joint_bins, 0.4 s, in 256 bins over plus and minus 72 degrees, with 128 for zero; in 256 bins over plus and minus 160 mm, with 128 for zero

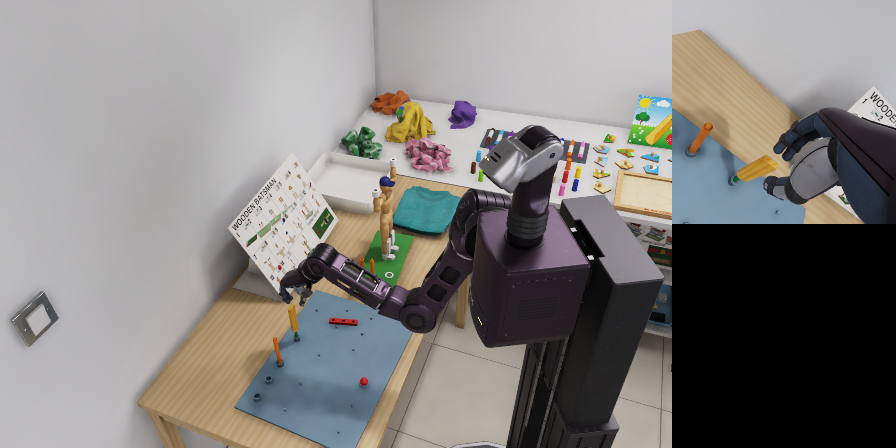R joints 19 0 26 99 -12 -80 2, 502 -332 191, -1 -1 -100, 85 -53 0, 24, tips 12 21 104, 20 58 105, 6 58 105, -8 33 55, -18 33 50. Torso joints 792. Base. Camera 392 758 1335, -1 -77 -63, -99 8 -8

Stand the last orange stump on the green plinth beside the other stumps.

134 138 108 103 143 142 129 78 128 128 128 128 128 128 128 128 128 128 128 128 128 128 128 127 128 128 128
